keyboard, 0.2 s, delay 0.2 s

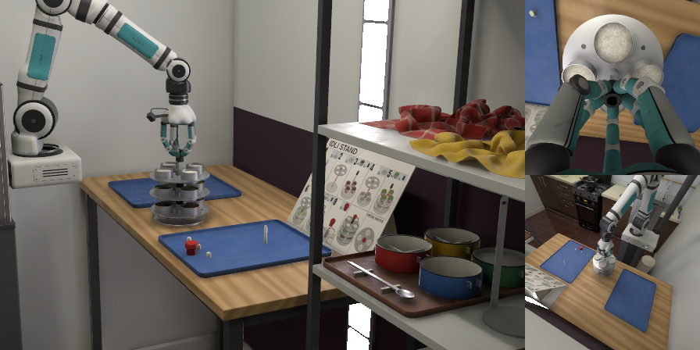R -248 486 2242, 0 100 0, 25 0 97, 18, tips 0 -16 146, 15 -5 146, 10 14 146, -10 15 146, -17 -5 146. Base. Camera 707, 0 24 97, 100 -2 0

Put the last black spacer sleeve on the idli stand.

> d1 f8 x15 thumb 0 -1 1 index 2 -1 1 middle 2 2 1 ring -2 2 2 little -3 -1 2
